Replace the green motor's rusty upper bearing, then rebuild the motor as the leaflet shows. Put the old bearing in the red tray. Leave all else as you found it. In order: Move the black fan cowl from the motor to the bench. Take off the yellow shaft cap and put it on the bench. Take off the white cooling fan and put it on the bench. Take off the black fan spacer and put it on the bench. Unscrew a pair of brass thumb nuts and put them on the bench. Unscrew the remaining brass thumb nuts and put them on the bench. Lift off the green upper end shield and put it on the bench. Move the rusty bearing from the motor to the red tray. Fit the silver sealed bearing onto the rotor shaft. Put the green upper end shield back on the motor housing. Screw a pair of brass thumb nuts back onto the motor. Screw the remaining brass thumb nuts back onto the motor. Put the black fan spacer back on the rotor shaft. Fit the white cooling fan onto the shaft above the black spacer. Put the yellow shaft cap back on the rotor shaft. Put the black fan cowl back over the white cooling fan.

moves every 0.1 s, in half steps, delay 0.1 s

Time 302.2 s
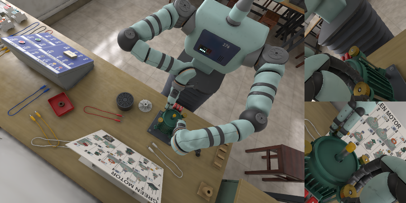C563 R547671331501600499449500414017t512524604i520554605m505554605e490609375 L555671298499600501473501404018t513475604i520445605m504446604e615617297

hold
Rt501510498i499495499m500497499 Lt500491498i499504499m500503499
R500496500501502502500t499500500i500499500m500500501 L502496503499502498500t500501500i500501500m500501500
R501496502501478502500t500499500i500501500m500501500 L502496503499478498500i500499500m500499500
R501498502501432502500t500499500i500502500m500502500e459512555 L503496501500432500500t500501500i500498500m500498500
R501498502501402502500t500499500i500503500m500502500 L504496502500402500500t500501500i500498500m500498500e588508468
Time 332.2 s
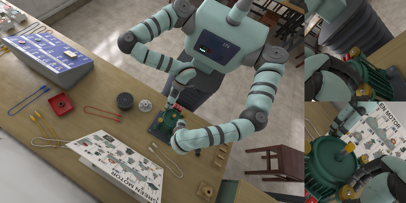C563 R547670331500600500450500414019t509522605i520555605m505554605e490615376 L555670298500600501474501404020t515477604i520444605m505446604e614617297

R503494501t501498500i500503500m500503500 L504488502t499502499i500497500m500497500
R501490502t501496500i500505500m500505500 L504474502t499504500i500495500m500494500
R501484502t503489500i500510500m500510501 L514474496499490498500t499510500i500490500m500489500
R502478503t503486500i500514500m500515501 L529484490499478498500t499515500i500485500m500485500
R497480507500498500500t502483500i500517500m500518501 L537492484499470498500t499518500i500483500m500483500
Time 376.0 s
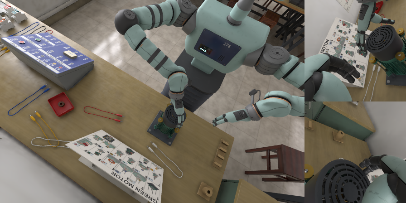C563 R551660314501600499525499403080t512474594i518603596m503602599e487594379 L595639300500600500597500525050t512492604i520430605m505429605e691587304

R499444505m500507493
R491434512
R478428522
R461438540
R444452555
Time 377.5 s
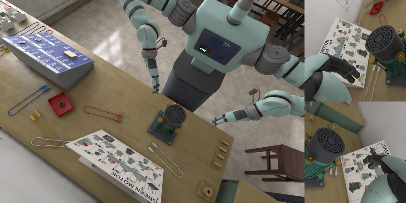C563 R518638346500600499525499403080t513468589i518610590m503611590e476580431 L595639300500600500597500525050t512492604i520430605m505429605e691587304

hold
hold
hold
R501496502
hold
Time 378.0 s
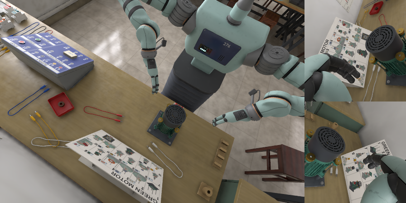C563 R518639346500600500525500403080t513468589i518610590m503611590e476580432 L595639300500600500597500525050t512492604i520430605m505429605e691587304

hold
hold
hold
hold
hold
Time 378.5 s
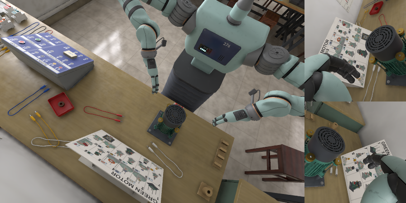C563 R518639346500600500525500403080t513468589i518610590m503611590e476580432 L595639300500600500597500525050t512492604i520430605m505429605e691587304

done
